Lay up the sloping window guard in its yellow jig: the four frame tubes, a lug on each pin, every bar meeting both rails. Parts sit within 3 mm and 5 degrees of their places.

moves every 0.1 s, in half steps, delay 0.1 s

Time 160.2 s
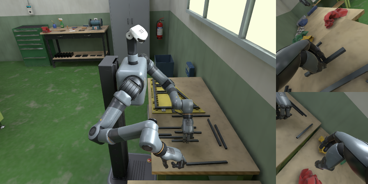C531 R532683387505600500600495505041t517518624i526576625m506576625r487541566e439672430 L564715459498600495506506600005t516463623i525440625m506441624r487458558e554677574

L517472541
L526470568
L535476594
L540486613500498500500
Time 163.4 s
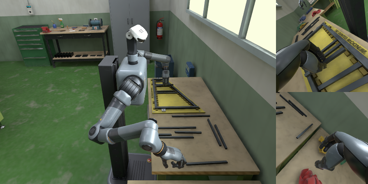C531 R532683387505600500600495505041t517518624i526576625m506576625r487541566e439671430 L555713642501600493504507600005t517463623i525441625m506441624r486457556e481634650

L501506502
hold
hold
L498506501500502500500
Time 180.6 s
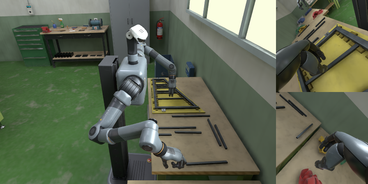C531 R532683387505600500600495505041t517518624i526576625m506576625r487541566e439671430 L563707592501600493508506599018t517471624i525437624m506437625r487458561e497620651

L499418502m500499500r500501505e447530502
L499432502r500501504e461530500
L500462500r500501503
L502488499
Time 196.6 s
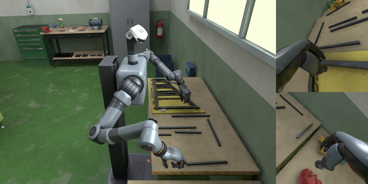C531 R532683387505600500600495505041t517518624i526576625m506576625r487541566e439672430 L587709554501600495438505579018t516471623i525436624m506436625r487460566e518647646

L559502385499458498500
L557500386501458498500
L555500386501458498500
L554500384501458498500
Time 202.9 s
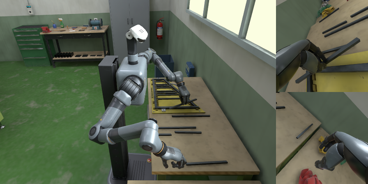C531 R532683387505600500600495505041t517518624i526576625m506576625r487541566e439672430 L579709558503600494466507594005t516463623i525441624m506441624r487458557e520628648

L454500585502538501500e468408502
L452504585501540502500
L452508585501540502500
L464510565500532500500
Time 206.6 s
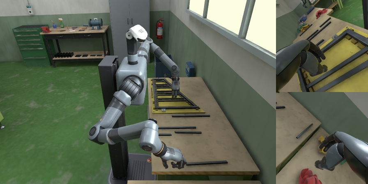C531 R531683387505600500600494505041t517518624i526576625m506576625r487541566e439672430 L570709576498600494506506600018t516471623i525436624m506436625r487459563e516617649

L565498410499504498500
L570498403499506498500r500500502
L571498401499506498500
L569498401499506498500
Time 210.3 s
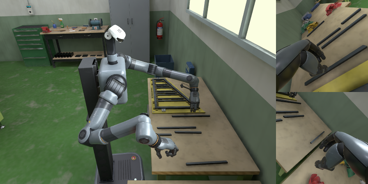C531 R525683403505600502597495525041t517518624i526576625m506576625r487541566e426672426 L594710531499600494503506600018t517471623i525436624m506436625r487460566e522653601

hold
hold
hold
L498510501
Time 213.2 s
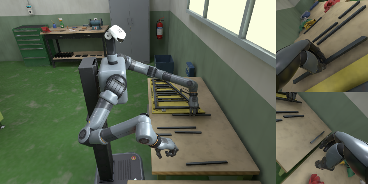C531 R525683403505600502597495525041t517518624i526576625m506576625r487541566e426672426 L594718531499600494503506600006t516464623i524442624m506441624r487460562e521657598

L500476500r500500497
hold
Lr500499497
hold
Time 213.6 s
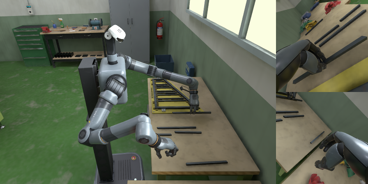C531 R526683403505600502597495525041t517518624i526576625m506576625r487541566e426672426 L594716531499600494503506600006t516464623i524442624m506441624r487459559e521656599

Le503492503
Lr500499499e506482509
Le511472510
L499496498e511464510
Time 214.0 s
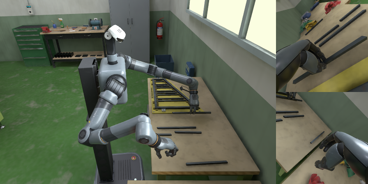C531 R526683403505600502597495525041t517518624i526576625m506576625r487541566e426672426 L594716531499600494503506600006t516464623i524442624m506441624r487458557e523653601

Le512464507
L498490501500498500500
L497482505500492500500
L494472510499478498500
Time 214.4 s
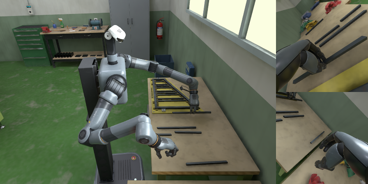C531 R526683403505600502597495525041t517518624i526576625m506576625r487541566e426672426 L594714531499600494500506600006t516464623i524442624m506441624r487458557e524648603

L490468517499460498500
L483472523500444500500
L478482526498434501500
L476490527498430499500e458508567
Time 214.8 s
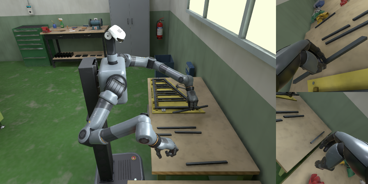C531 R526683403505600502597495526041t517518624i526576625m506576625r487541566e426672426 L591709536502600495463505593006t516464623i524442624m506441624r487458557e518644620

L478494525498428499500e452534552
R500500500 L478498525498426501500e453546535
L478498526498422501500t507466483i498521491r500499499
L479498528498416499500
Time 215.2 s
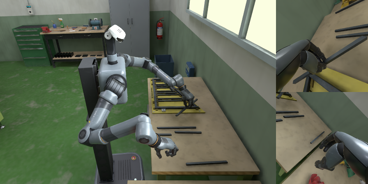C531 R526683403505600502597495526041t517518624i526576625m506576625r487541566e426672426 L586709542504600496419506559006t516464623i524442625m506441624r486458557e508653628

L479496530498414499500
L479498530499414498500
L478500533500414500500
L478500533500414500500e500540463
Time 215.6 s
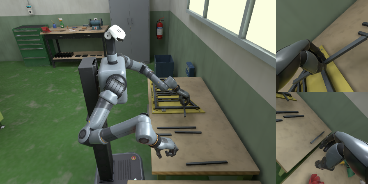C531 R526683403505600502597495525041t517518624i526576625m506576625r487541566e426672426 L581708548507600498400507499006t516464623i524442625m506441624r486457556e502664625

L477500531500414500500e509532456
L477500531500414500500e516526452
L478500533501414502500e515526446
L479500530501418502500e510528444
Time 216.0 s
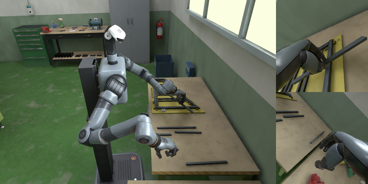C531 R526683403505600501597495525041t517518624i526576625m506576625r487541566e426672426 L577708555508600502420507440006t516464623i524442625m506441624r486457556e504671616

L483500523501436502500e506524453
L487500512501456502500e516500473
L490498509499466502500e553430511
L490498511499466502500e566398524
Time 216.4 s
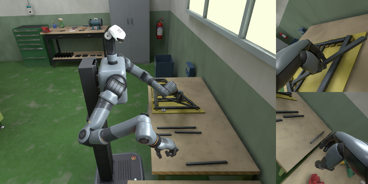C531 R526683403505600501597495526041t517518624i526576625m506576625r487541566e426672426 L574709558507600503445506416006t516464623i524442625m506442624r486457556e505673611

L491498519501462502500e555406512
L487502520499450504500e551410497
L483504523499438502500e544420486
L487508520501446502500e527450485
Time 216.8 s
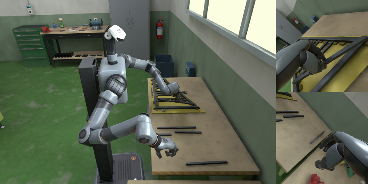C531 R526683403505600501597495525041t517518624i526576625m506576625r487541566e426672426 L571709562505600505476506403006t516464623i524442625m506442624r486457556e518653614

L490512515501464502500e513476488
L494512508499482502500e507488494
L499508502e505490497
Le503494497
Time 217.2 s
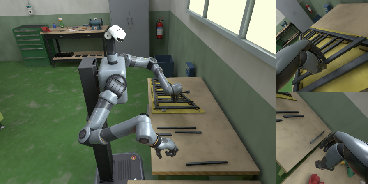C531 R526683403505600501597495525041t517518624i526576625m506576625r487541566e426672426 L570713565504600505499505400006t516464623i524442625m506442624r486457556e522645611

hold
hold
L498498501
hold
L497504503502500499500
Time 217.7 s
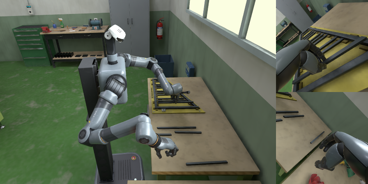C531 R526683403505600501597495526041t517518624i526576625m506576625r487541566e426672426 L570713565504600505499505400006t516464623i524442625m506442624r486457556e522645611

L497512503
L497512503501500498500
L496508501501500496500
L494508502
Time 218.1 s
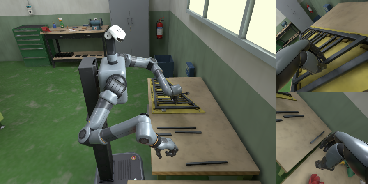C531 R526683403505600502597495525041t517518624i526576625m506576625r487541566e426672426 L569715566505600507499507400006t516464623i524442625m506442624r486457556e521646611

L492506500500500500500
L494506502499500502500i498522489m500515492
L499506502499500504500
L502508506501500504500
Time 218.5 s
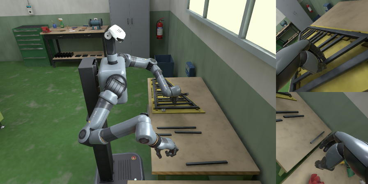C531 R526683403505600501597495525041t517518624i526576625m506576625r487541566e426672426 L568717566504600506499506400006t516464623i524442625m506442624r486457556e521647612

L502508506
L502508506
L499508502
L498508501
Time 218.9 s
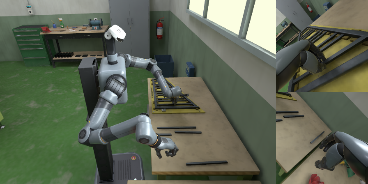C531 R526683403505600501597495526041t517518624i526576625m506576625r487541566e426672426 L568720567503600507499507400006t516464623i524442625m506442624r486457556e521648611

L500506500
L500502500
hold
hold
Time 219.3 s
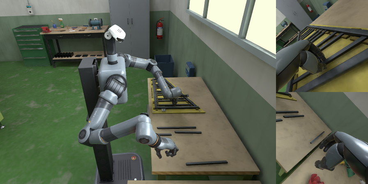C531 R526683403505600501597495526041t517518624i526576625m506576625r487541566e426672426 L568721567503600507499507400006t516464623i524442625m506442624r486457556e520649611

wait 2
L500500500t503482494i499511496m500508497
L500502500t500501500i500501500m500501500
L498498501i500499500m500499500
L498494501t500501500i500498500m500498500
L500482500t500501499m500498499
L499468498i500498500m500497500e504480507
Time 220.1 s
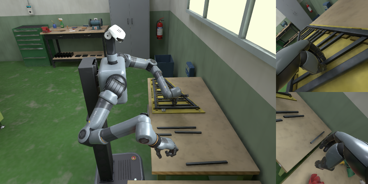C531 R526683403505600501597495526041t517518624i526576625m506576625r487541566e426672426 L568720567503600507498507400011t516467624i525440625m506440624r486457556e520648612

L498454494500508500500t500504500i500496500m500496500r500502504e508466508
L499446488501518502500t501504501m500498501r500503506e512448507
L495460472501538502500i500497500r500502508e512448505
L493478456500556500500
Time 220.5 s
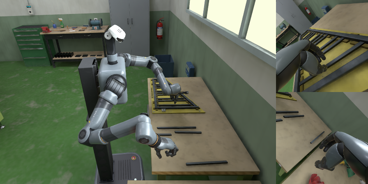C531 R526683403505600502597495526041t517518624i526576625m506576625r487541566e426672426 L568711566503600506492507401017t516470623i525437625m506436624r487459560e522641613

L491490442500574500500r500500504
L489496437502586499500m500499500
L488500433502590499500e501466510
L490500432499592498500r500500501e496476516
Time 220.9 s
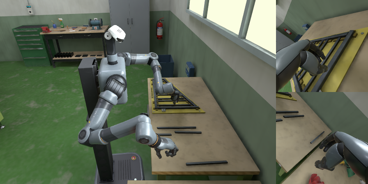C531 R526683403505600502597495526041t517518624i526576625m506576625r487541566e426672426 L566709552506600504436507423019t517471624i525435625m506436625r487460566e523633614

L490500432499592498500
L488500433500592500500
L490500432500594500500e492474519
L490500432500594500500e495472514
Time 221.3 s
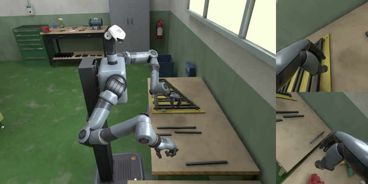C531 R526683403505600502597495525041t517518624i526576625m506576625r487541566e426672426 L564708537507600500402507482019t517471624i525435625m506435625r487460567e522629617

L490500432500592500500e496476509
L492498432498592501500e501474502
L495498433498592501500e506470490
L490500432498592501500e514464474
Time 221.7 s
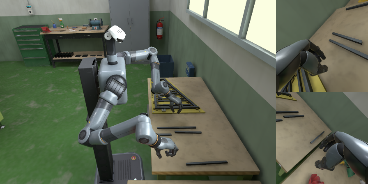C531 R526683403505600501597495526041t517518624i526576625m506576625r487541566e426671426 L562708522505600496413507549019t517471624i525435625m506435625r487460567e523622617

L490500430500592500500e523450444
L492500430500590500500e528432410
L495506433498584501500
L497512441500576500500
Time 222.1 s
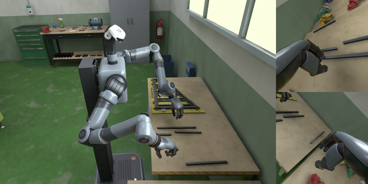C531 R526683403505600501597495525041t517518624i526576625m506576625r487541566e426672426 L560709508502600494464506593019t517471624i525435625m506435625r487460567e528610599

L497522455501558502500
L497526472501538502500
L498526486500520500500
L501520496
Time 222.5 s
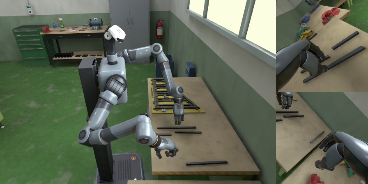C531 R526683403505600502597495525041t517518624i526576625m506576625r487541566e426672426 L559714499499600494502506600019t517471624i525435625m506435625r487460567e530609583

hold
L500502500
L500500500
hold
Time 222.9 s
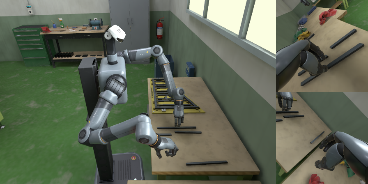C531 R526683403505600501597495526041t517518624i526576625m506576625r487541566e426672426 L559716499499600494503506600019t517471624i525435625m506435625r487460567e530610582

hold
L502508501
L505518503
L503526503
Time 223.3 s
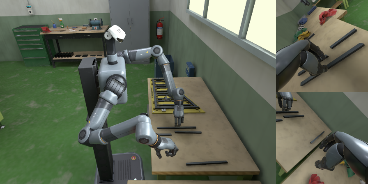C531 R526683403505600502597495526041t517518624i526576625m506576625r487541566e426672426 L559717499499600494503506600019t517471624i525435625m506435625r487460567e530612582

L501528502
L502526499
L500522500
L500512500
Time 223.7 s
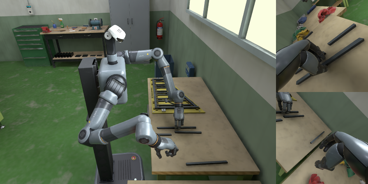C531 R526683403505600501597495526041t517518624i526576625m506576625r487541566e426672426 L560723499499600494503506600019t517471624i525435625m506435625r487460567e531617582

hold
hold
Lt500499500
Lt500496500i500504500m500503500
Lt500494500i499506500m500505500
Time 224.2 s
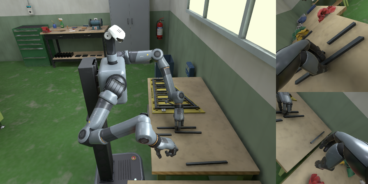C531 R525683403505600501597495526041t517518624i526576625m506576625r487541566e426672426 L560723499499600494503506600019t517471624i525436625m506435625r487460567e531617582

Li499506500m500505500
L500502500t500493500i499506500m500506500
Lt500494499i500501499m500506499
Lt500493497i500505498m500503498
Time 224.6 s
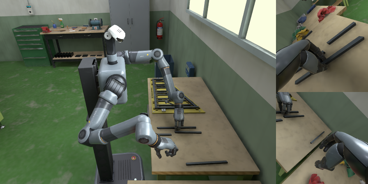C531 R525683403505600502597495525041t517518624i526576625m506576625r487541566e426672426 L560723499499600494503506600009t517467625i525441626m506441625r487460567e531617582

Lt502478491i499512495m500509495r500500498
Lt504466484i498519493m500515492r500500497
Lt505463481i498521491m500518490r500500497
L500496500r500500497
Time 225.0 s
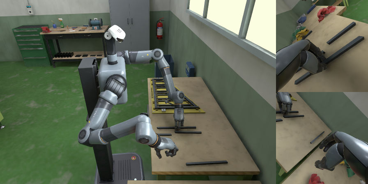C531 R526683403505600501597495525041t517518624i526576625m506576625r487541566e426672426 L560724499499600494503506600006t516465623i524442625m506442624r487460564e531617582

L500490500m500517491r500500497
L500478500t506464482r500500497
L500466500r500500497
L498462499
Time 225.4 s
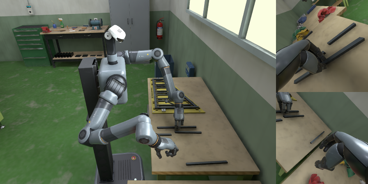C531 R526683403505600502597495525041t517518624i526576625m506576625r487541566e426672426 L560722499499600494503506600006t516464623i524442625m506442624r487460561e531615582

L498466501r500499497
L500478500
hold
Lt507464482r500499499
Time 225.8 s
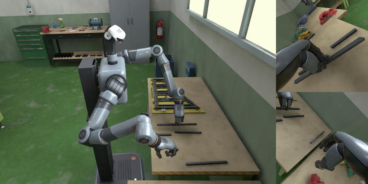C531 R526683403505600502597495526041t517518624i526576625m506576625r487541566e426672426 L560715499499600494503506600006t516464623i524442625m506442624r487459557e530610583

hold
L498496501500498500500
L499488504500496500500
L500480508500490500500
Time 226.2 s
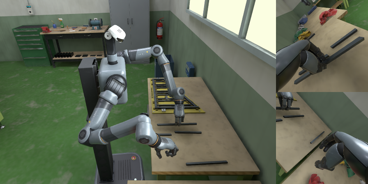C531 R526683403505600502597495526041t517518624i526576625m506576625r487541566e426672426 L560715499499600494502506600006t516464623i524442625m506442624r487458557e530609583

L502472522500472500500
L502468539500454500500
L504474553498438501500
L505484565499426498500e478556622
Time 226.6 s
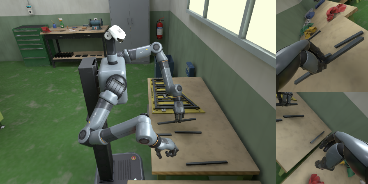C531 R526683403505600502597495525041t517518624i526576625m506576625r487541566e426672426 L560710504500600494482506598005t516464623i524442625m506442624r487458557e529607593

L506492571499418498500e471570609
L508496570499416498500e471558580
L507498566498416501500e476544552
L507498564498416501500e484536535
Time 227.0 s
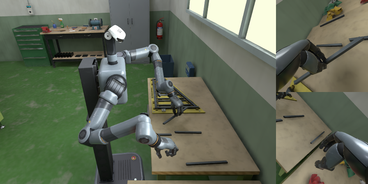C531 R526683403505600501597495526041t517518624i526576625m506576625r487541566e426671426 L562708521505600496425506565005t516464623i524442625m506442624r487458557e522621618

L505500567499418498500e492532517
L505500567499418498500e497524505
L507500566500416500500e501524496
L507502566500416500500e504526491
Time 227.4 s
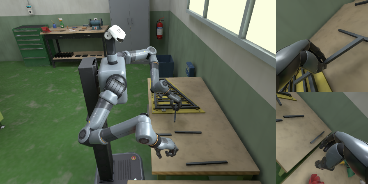C531 R526683403505600502597495526041t517518624i526576625m506576625r487541566e426671426 L563708536507600498401507508005t516464623i524442625m506442624r487458557e520627621

L507500566500416500500e505522488
L507500566500416500500e505522488
L509498564499416498500e505520488
L507500564498416501500e503524489
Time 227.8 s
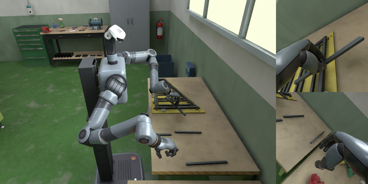C531 R526683403505600502597495525041t517518624i526576625m506576625r487541566e426672426 L565708551507600502415507448005t516464623i524442625m506442624r487458557e520632620

L509500566498416501500e501528489
L509502566500418500500e500526492
L508506562500422500500e498524494
L507510556498428501500e498522494
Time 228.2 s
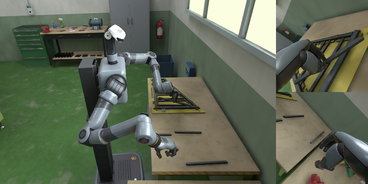C531 R526683403505600501597495526041t517518624i526576625m506576625r487541566e426672426 L567709565505600505462507408005t516464623i524442625m506442624r487458557e520638619

L504514540500446500500
L503518526500464500500
L501514512500482500500
L501510504
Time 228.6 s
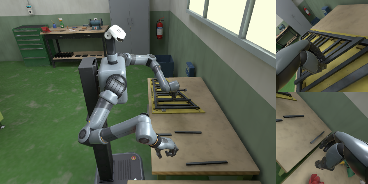C531 R526683403505600501597495526041t517518624i526576625m506576625r487541566e426672426 L567712574503600506497506400005t517464623i524442625m506442624r487458557e519641619

L500504500
hold
hold
L500508500499502498500
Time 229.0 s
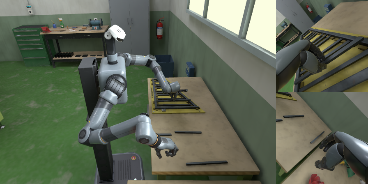C531 R526683403505600502597495525041t517518624i526576625m506576625r487541566e426672426 L567713574503600506498506400005t517464623i524442625m506442624r487458557e519642618

L498516501501504496500
L494514500
L491508498500502500500
L494508502499500502500t508465481i498521490r500499500
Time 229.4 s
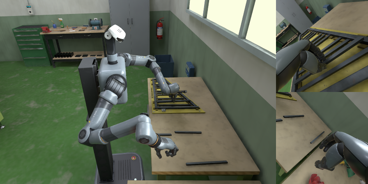C531 R526683403505600501597495525041t517518624i526576625m506576625r487541566e426672426 L567716574505600506496507400005t517464623i524442625m506442624r487458557e519643618

L499508502499500504500
L502508506
L501506510501500502500
L501508510
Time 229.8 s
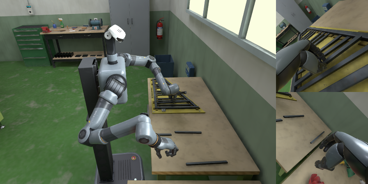C531 R526683403505600501597495526041t517518624i526576625m506576625r487541566e426672426 L566719575503600506496506400005t518464623i524442625m506443624r486457557e518644619

L501508504
L501508502
L500508500t506465482
hold
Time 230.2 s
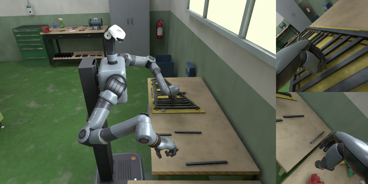C531 R526683403505600501597495525041t517518624i526576625m506576625r487541566e426672426 L566720576502600506495506400005t518464623i524442625m506443624r486457557e518645619

hold
hold
hold
hold
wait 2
